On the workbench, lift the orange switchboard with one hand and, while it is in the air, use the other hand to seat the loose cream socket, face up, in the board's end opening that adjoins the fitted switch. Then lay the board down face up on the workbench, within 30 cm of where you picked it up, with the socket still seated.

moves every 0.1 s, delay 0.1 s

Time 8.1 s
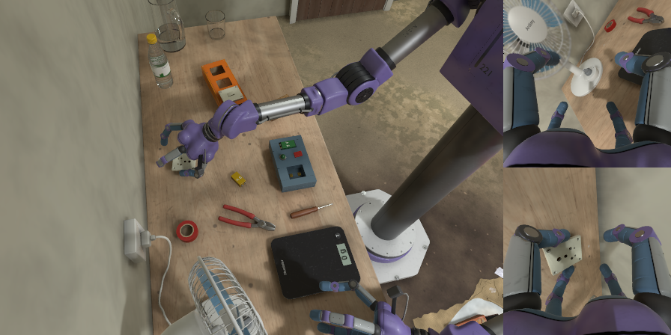C560 R443720387429571500449450570090t500444679i554500678m500554678r444501679 L545701267406526522523500597137t500579679i578500679m500422679r422500679

R500486500
R500475501499500499500
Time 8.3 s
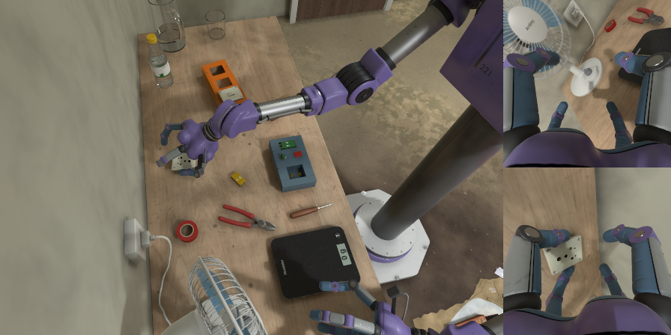C560 R443718387429571500449450570086t500445679i552500678m500551678r445502679 L545701267406526522523500597137t500579679i578500679m500422679r422500679

R501464502499500497500t500504499r506496499
R507461507500499497500
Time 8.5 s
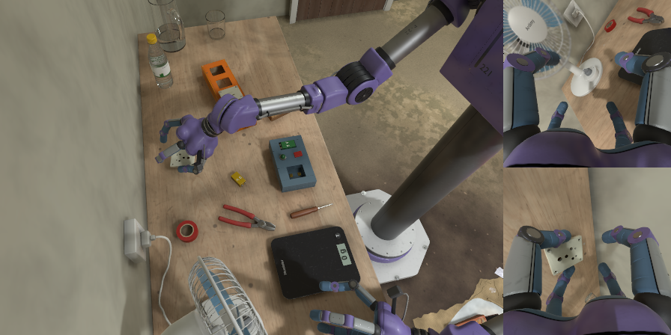C560 R443713387430571499449451570083t500446679i550500678m500549678r445502679 L545701267406526522523500597137t500579679i578500679m500422679r422500679

R516464514500498498500
R526475523500496498500
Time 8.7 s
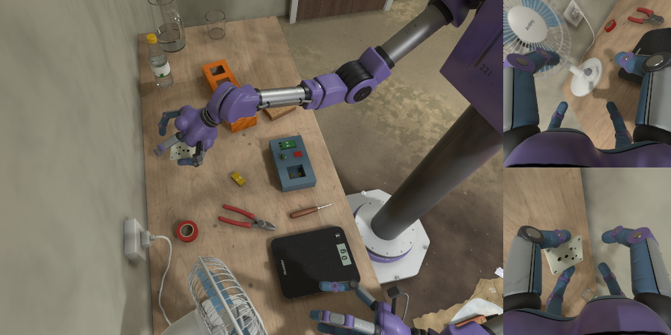C560 R445704389431573498447452570083t500446679i550500678m500549678r445502679 L545701267406526522523500597137t500579679i578500679m500422679r422500679

R533487530500495499500
R538496533501495499500
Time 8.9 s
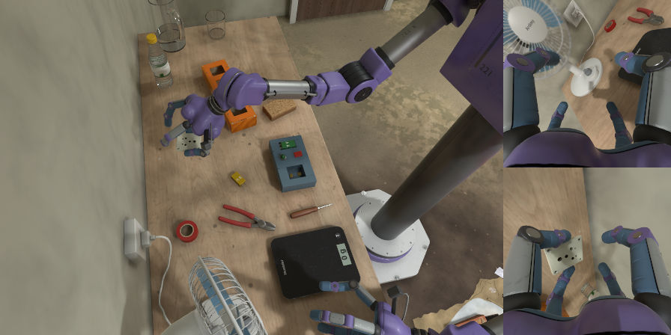C560 R451699394432573496444452568083t500446679i550500678m500549678r445502679 L545701267406526522523500597137t500579679i578500679m500422679r422500679

R540501534501496499500
R540501535500496500500
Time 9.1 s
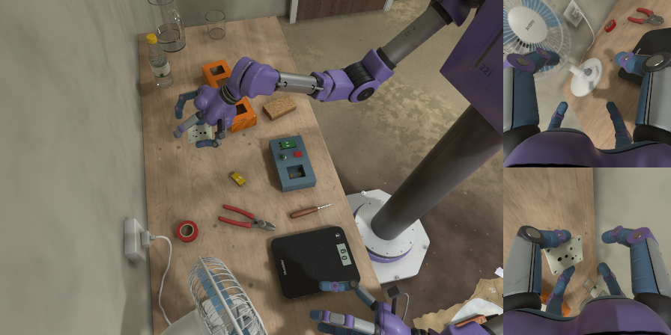C560 R459699401432573494442452566083t500446679i550500678m500549678r445502679 L545701267406526522523500597137t500579679i578500679m500422679r422500679

R540501535500495500500
R540501535500495499500
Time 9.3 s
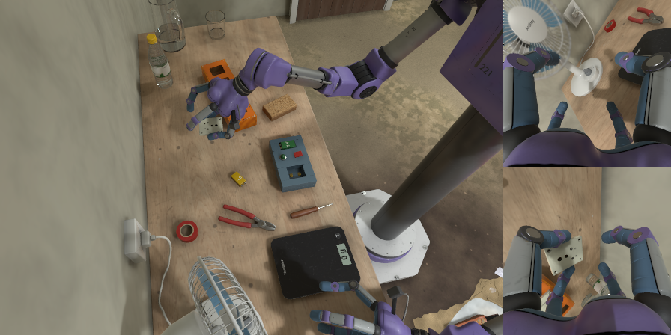C560 R467699409432573492440452564083t500446679i550500678m500549678r445502679 L545701267406526522523500597137t500579679i578500679m500422679r422500679

R539501535500495499500
R538503534500495499500
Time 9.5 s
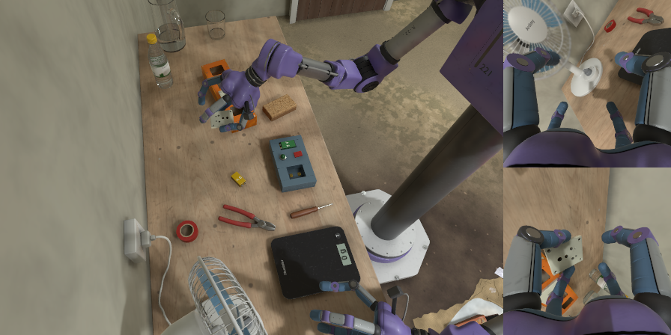C560 R475699416432573489438452562083t500446679i550500678m500549678r445502679 L545701267406526522523500597137t500579679i578500679m500422679r422500679

R537504532500496499500
R529509524500496499500
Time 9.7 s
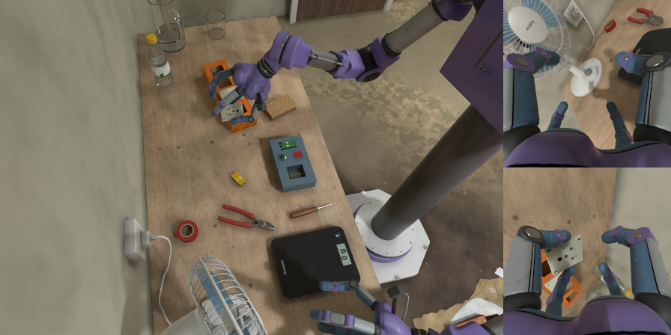C560 R483699423433573487436451560083t500446679i550500678m500549678r445502679 L545701267406526522523500597137t500579679i578500679m500422679r422500679

R516514514
R506514506
